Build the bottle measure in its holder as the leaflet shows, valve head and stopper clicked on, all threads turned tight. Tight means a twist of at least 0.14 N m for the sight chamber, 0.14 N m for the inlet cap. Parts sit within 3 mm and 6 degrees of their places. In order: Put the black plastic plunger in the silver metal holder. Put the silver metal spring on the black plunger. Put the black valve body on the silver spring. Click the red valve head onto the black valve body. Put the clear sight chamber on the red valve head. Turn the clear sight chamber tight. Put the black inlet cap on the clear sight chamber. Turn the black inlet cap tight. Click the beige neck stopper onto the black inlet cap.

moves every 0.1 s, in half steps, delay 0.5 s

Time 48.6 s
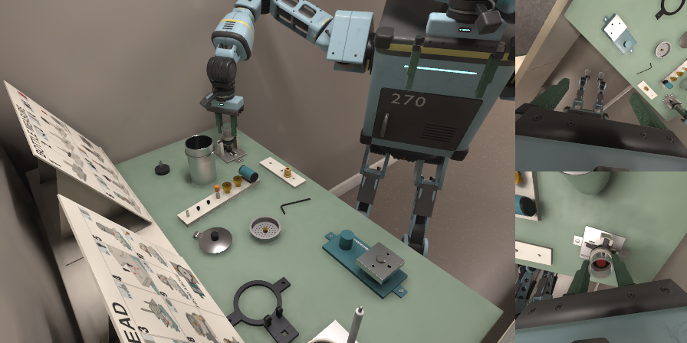C537 R471646499499600499412500548039e503551557 L587570405499600500407499536110e656550399

R501504502502606499500
R501504502502606499500
R501504502500606500500
R501504502500606500500
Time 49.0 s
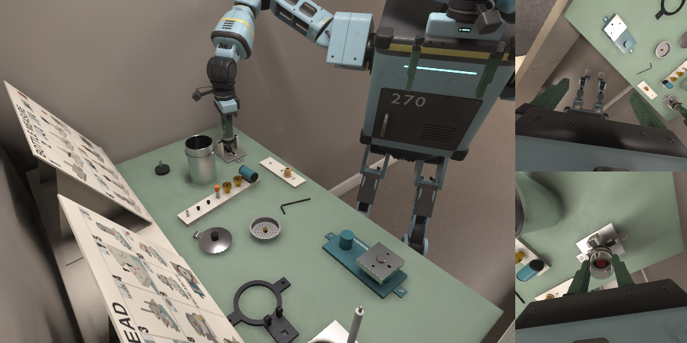C537 R471647499499600499473500596039e503548554 L587570405499600500407499536110e656550399

R501504502500606500500
R501504502500604500500
R501504502500584500500
R501504502500560500500e502482472
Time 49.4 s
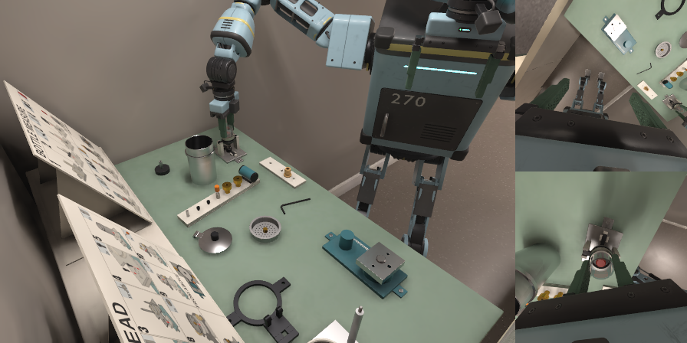C537 R471647499499600499550501586039e503544550 L587570405499600500407499536110e656550399

R501504502500534500500
hold
hold
hold
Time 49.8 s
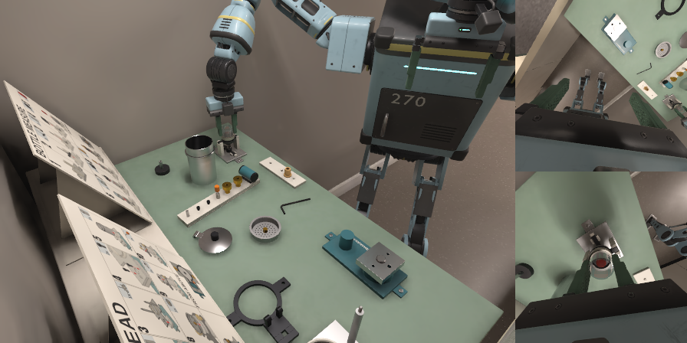C537 R471647499499600499596501528039e504539544 L587570405499600500407499536110e656550399

R500500500
hold
hold
hold
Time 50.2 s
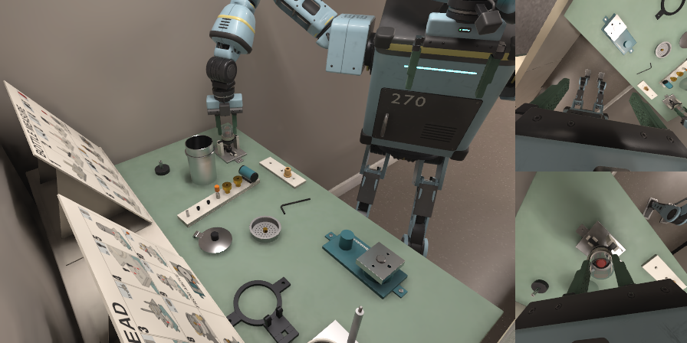C537 R471647499499600499600501507039e504536541 L587570405499600500407499536110e656550399

R499502503500496500513
R499504503500490500500
R500504500500464500500
R502500499500436500500
R500500500500416500500
R500500500500404500500
R500500500500398500500
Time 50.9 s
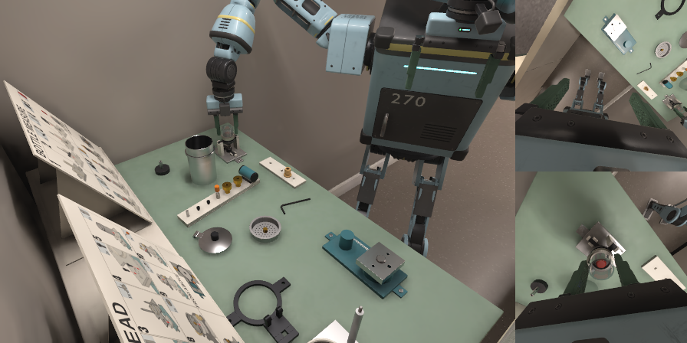C537 R471647499499600499600501509052e504536541 L587570405499600500407499536110e656550399

R500498500500398500500
R502500499500396500500
R499500498500398500500
R499500498500396500500
